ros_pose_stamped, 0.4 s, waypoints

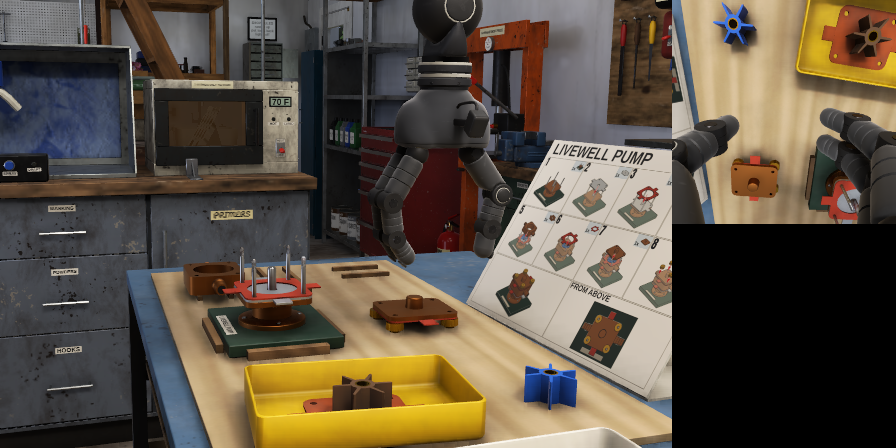R 680 -200 164, 0 1 -100, -98 20 0, 82, tips 0 -58 177, 15 46 178, -15 47 178. Base. Camera 152 -927 331, 47 87 -16, 88 -47 1
pose: {position: {x: 0.6804, y: -0.1998, z: 0.1643}, orientation: {x: -0.633, y: 0.774, z: 0.003, w: 0.002}}
gripper: {position: 0.0821}
thumb: {thumb_x: 0.0000, thumb_y: -0.0582, thumb_z: 0.1767}
index: {index_x: 0.0152, index_y: 0.0461, index_z: 0.1782}
middle: {middle_x: -0.0152, middle_y: 0.0467, middle_z: 0.1782}
base: {forward: 0.0000, left: 0.0000, turn_left: 0.000}

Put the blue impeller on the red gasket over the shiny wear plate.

pose: {position: {x: 0.7236, y: -0.2851, z: 0.1426}, orientation: {x: -0.629, y: 0.778, z: -0.001, w: 0.001}}
gripper: {position: 0.0614}
thumb: {thumb_x: 0.0000, thumb_y: -0.0432, thumb_z: 0.1762}
index: {index_x: 0.0152, index_y: 0.0391, index_z: 0.1777}
middle: {middle_x: -0.0152, middle_y: 0.0384, middle_z: 0.1777}
